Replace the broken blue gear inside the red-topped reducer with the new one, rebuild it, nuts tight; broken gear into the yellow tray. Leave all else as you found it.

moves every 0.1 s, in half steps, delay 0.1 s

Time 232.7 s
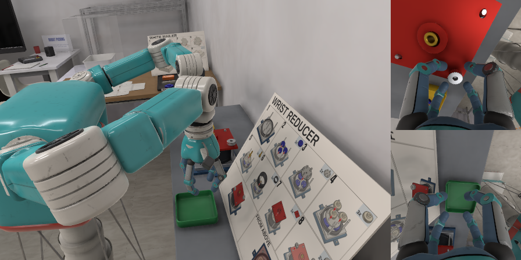C526 R498603388500600500418500557044t500471623i528500623m500528623r472500623e463551326 L492608468500600500469500405044t500529623i529500623m500471623r471500623e466557536

hold
R499500502
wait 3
L497496501t500493500i493500500m500508500r509500500
L499494502500502500500t500489500i489500500m500512500r512500500
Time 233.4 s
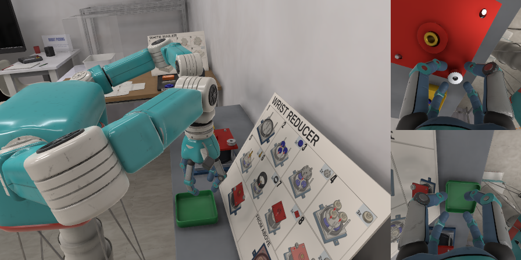C526 R498604389500600500418500557044t500471623i528500623m500528623r472500623e464551326 L492608468500600500469500405044t500529623i529500623m500471623r471500623e466557536

Lt500489500i489500500m500512500r513500500
L498496499500508500500t500493500i489500500r506500499
L498498499500548500500t500500501i495500500m500505500r506500499
L498498499500592500500t500494497i491500496m500510495r511500495
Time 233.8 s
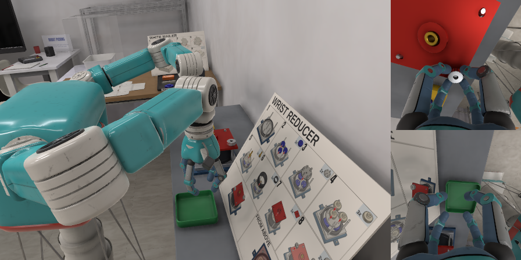C526 R498604389500600500418500557044t500471623i528500623m500528623r472500623e464551326 L492608469500600500466500406024t500519623i519500623m500481624r482500624e466557536

L497498501500612500500t500481489i475500484m500527483r527500483
L498498499500616500500t500472481i464500471m500538470r538500470
L497496498498618499500t500470477i460500464m500540464r540500464e503510499
L497496498498620499500t500469476i460500463m500541462r541500462
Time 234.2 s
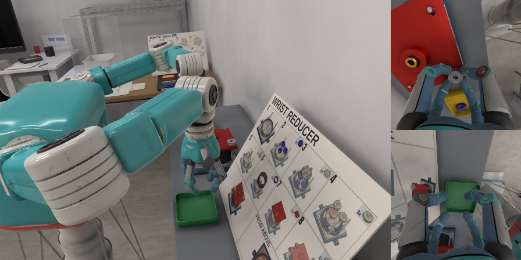C526 R498604389500600500418500557044t500471623i528500623m500528623r472500623e464551326 L492608469500600501411500455021t500517622i518500623m500483623r484500623e467561536

L497496498500620500500t500470477r540500463
L497494498500620500500i460500464
L497494498500620500500
L497494498500614500500
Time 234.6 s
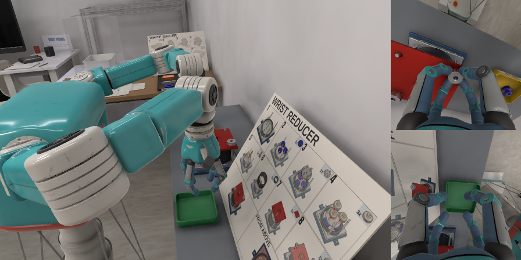C526 R498604389500600500418500557044t500471623i528500623m500528623r472500623e464551326 L492608469500600500408500540020t500516622i517500622m500483622r484500622e467564536

L495494497500574500500
L495496497500530500500
hold
hold
